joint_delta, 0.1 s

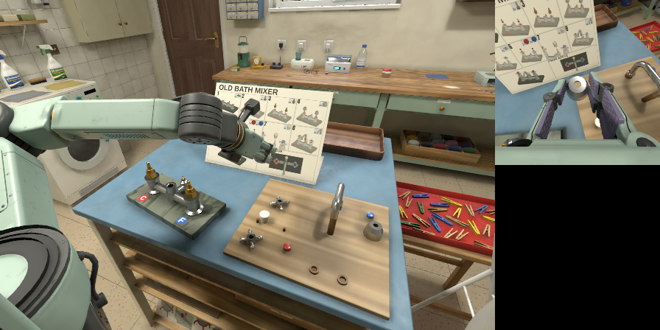R joints -67 106 69 137 112 71 -62, 711 -68 199, 77 -13 -62, -27 -95 -14, 38. Torso joints 618. Base. Camera 216 -256 508, 76 35 -56, 40 -92 -4

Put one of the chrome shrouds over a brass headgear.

R441488502490524520480462 B500500500
